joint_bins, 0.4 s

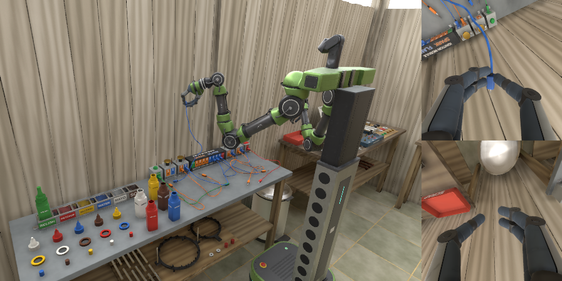R joints 25 12 131 -36 -104 -115, 483 -460 270, 43 -11 -90, 19 98 -3, 23, tips 0 -21 146, 12 19 147, -12 19 147. L joints 29 45 123 -18 -99 -149, 579 522 511, 54 19 -82, 31 86 41, 5, tips 0 10 143, 12 -10 146, -12 -13 146. Torso joints 698. Base. Camera -673 1376 902, 71 -60 -38, -63 -78 5

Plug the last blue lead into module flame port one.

128 128 128 128 128 128 46 128 128 128 128 128 128 128 128 128 131 153 132 138 123 124 0 128 128 128 128 128 128 128 128 128 128 128 128 128
